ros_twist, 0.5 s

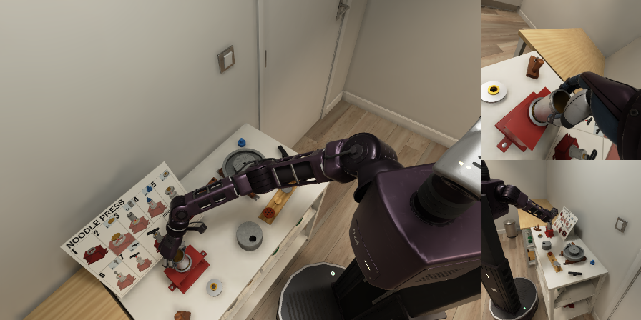R 592 -173 156, 0 0 -100, 66 76 -1, 41, tips 13 13 104, 21 66 105, 5 66 105, -8 36 47, -18 35 43. Base. Camera 371 169 1097, -4 -59 -80, -99 15 -7

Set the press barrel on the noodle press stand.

twist: {linear: {x: 0.000, y: 0.001, z: -0.012}, angular: {x: 0.00, y: 0.00, z: 0.00}}
gripper: {position: 0.026}
thumb: {thumb_x: 0.000, thumb_y: 0.000, thumb_z: 0.000}
index: {index_x: 0.000, index_y: 0.000, index_z: 0.000}
middle: {middle_x: 0.000, middle_y: 0.000, middle_z: 0.000}
ring: {ring_x: 0.000, ring_y: 0.000, ring_z: 0.000}
little: {little_x: 0.000, little_y: 0.000, little_z: 0.000}
cmd_vel: {linear: {x: 0.000, y: 0.000}, angular: {z: 0.000}}
